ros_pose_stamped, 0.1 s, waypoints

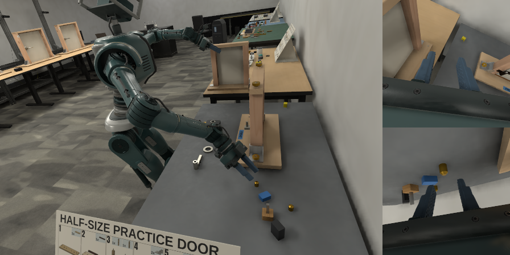R 493 -483 794, 57 -47 -67, 62 78 -1, 40. L 524 305 1100, 82 -8 -57, -10 -100 1, 39. Base. Camera 310 -1136 1378, -2 88 -48, 99 -6 -14
right_pose: {position: {x: 0.4935, y: -0.4834, z: 0.7939}, orientation: {x: 0.300, y: 0.864, z: -0.138, w: 0.381}}
right_gripper: {position: 0.0400}
left_pose: {position: {x: 0.5238, y: 0.3047, z: 1.0998}, orientation: {x: 0.886, y: -0.042, z: 0.462, w: 0.025}}
left_gripper: {position: 0.0391}
base: {forward: 0.0000, left: 0.0000, turn_left: 0.000}

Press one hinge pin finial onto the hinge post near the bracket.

right_pose: {position: {x: 0.5051, y: -0.4933, z: 0.7622}, orientation: {x: 0.296, y: 0.865, z: -0.136, w: 0.381}}
left_pose: {position: {x: 0.5239, y: 0.3048, z: 1.0998}, orientation: {x: 0.887, y: -0.047, z: 0.460, w: 0.026}}
base: {forward: 0.0001, left: -0.0001, turn_left: 0.001}
